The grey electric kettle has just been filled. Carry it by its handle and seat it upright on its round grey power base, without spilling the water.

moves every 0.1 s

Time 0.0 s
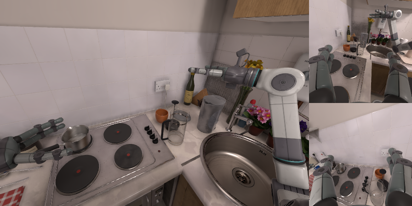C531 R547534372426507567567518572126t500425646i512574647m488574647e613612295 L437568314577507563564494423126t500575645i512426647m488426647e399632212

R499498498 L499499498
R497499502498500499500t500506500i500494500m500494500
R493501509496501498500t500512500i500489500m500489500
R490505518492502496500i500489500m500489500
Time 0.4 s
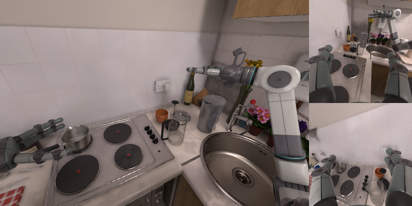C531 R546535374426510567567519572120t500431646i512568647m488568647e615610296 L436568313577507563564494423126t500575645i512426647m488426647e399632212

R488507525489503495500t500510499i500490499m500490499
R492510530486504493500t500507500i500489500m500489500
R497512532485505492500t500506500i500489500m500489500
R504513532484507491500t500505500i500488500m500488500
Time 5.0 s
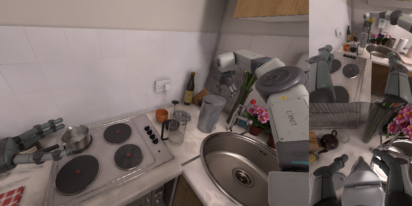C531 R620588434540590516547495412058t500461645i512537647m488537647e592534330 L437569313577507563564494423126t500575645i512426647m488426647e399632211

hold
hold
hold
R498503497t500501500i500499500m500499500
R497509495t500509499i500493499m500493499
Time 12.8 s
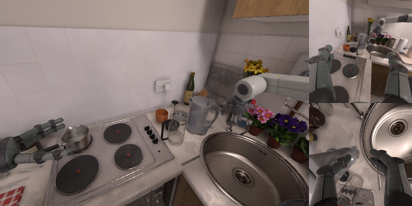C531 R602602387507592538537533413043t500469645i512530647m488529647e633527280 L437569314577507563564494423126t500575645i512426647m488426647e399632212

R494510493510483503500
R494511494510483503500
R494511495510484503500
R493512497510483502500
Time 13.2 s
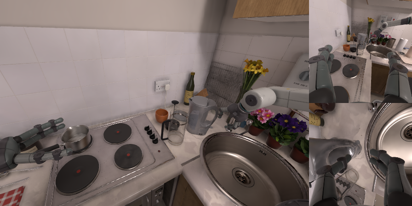C531 R599607385493586550554546429043t500469645i512530647m488529647e635529272 L436569314577507563564494423126t500575645i512426647m488426647e399632212

R493513498510483501500
R493514499509483501500
R492516501509483501500
R493514503508485500500
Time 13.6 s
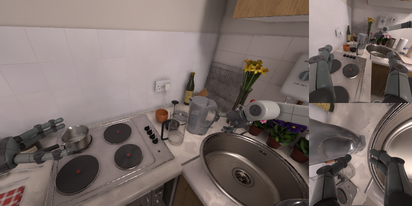C531 R597613385480580557566553448043t500469645i512530647m488529647e638536268 L436569314577507563564494423126t500575645i512426647m488426647e399632212

R493513504507487500500
R495509504505490499500
R496506503504493499500
R498502501
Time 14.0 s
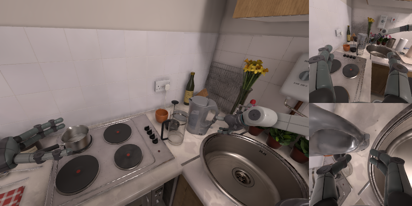C531 R594618388471575560575557466043t500469645i512530647m488529647e640543269 L436569314577507563564494423126t500575645i512426647m488426647e399632212

hold
hold
R498499504
R498500510500501500500t500504499i500497499m500497499
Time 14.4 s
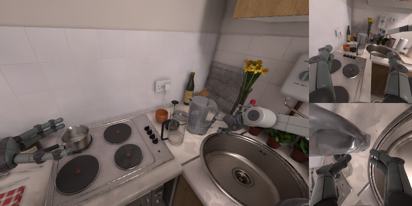C531 R593619390470574560575557466043t500469645i512530647m488529647e640544270 L436569314577507563564494423126t500575645i512426647m488426647e399632212

R499500516t500501500i500499500m500499500
R503500520500502500500t500504499i500496499m500497499
R505500521t500499500i500500501m500501500
R507499520
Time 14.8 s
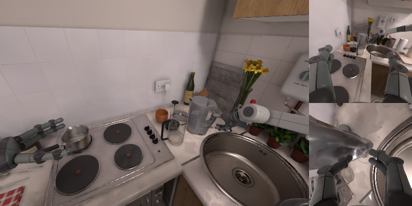C531 R595620398471574560574557465039t500472645i512528647m488528646e639546276 L436569314577507563564494423126t500575645i512426647m488426647e399632212

R507498517t500498501m500501501
R506498514t500501501i500497500m500498501
R504498509t500504501i500494500m500496501
R503498506m500495500
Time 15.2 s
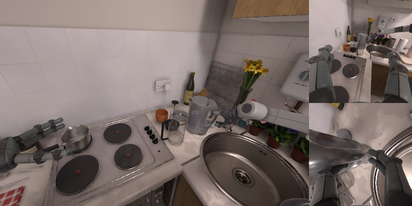C531 R597620403471574560574557465036t500473646i512525647m488526647e638549281 L436569313577507563564494423126t500575645i512426647m488426647e399632212

Rt500505500i500494500m500494500
R500498500t500506500i500494500m500494500
Rt500506500i500494500m500494500
Rt500505500i500494500m500494500
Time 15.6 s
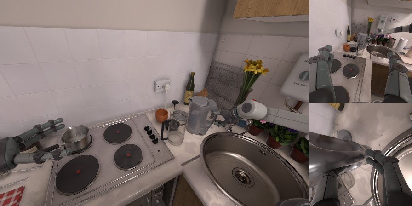C531 R597620404471574560574557465023t500479646i512518647m488520647e638549281 L436569313577507563564494423126t500575645i512426647m488426647e399632212

Rt500506500i500494500m500494500
Rt500506500i500494500m500494500
Rt500506500i500494500m500494500
Rt500500499i500494500m500494500
Rt500502499i500498499m500498499
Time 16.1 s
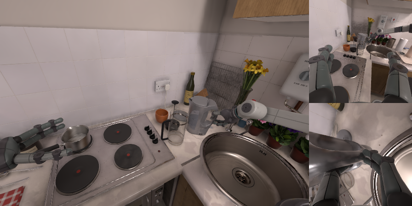C531 R598620404471574560574557465013t500483646i512512648m488514648e638549281 L436569314577507563564494423126t500575645i512426647m488426647e399632212

R500498499t500514494i500490495m500490495
Rt500526488i500482491m500482491
Rt500532481i500476487m500475487
Rt500530482
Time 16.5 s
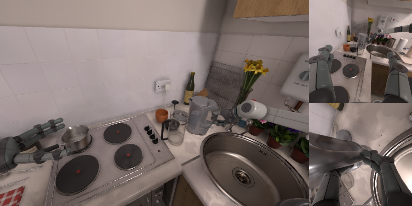C531 R598620404472575560574556464008t500487644i512511646m488514647e638549282 L436569313577507563564494423126t500575645i512426647m488426647e399632212

Rt500529483i500476487m500474487
hold
Rt500528484
R499496499
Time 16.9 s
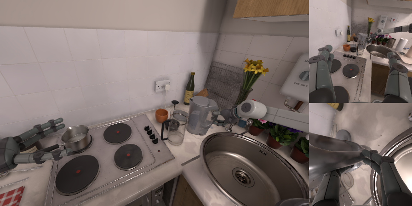C531 R598620404472575560575556464008t500487644i512511646m488514647e638549282 L436569313577507563564494423126t500575645i512426647m488426647e399632211

hold
R499496499
R499496498
hold
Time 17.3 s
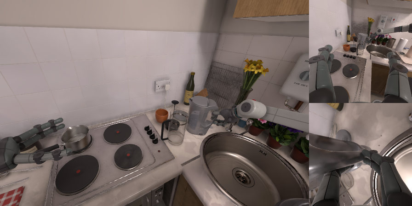C531 R598620404472575560575556464008t500487644i512511646m488514647e638549282 L436569313577507563564494423126t500575645i512426647m488426647e399632211

hold
R499493498503500504500
R499490498504500507500
R500485498505500508500
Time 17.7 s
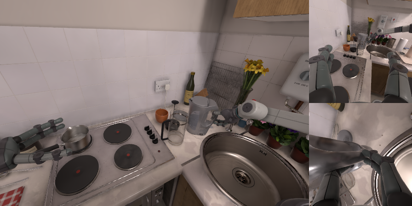C531 R598619404470573561573559465008t500488644i512511646m488515647e638550280 L436569313577507563564494423126t500575645i512426647m488426647e399631211

R500479498505500507500m500472486
R499472497504500506500
R498468497
R498464497
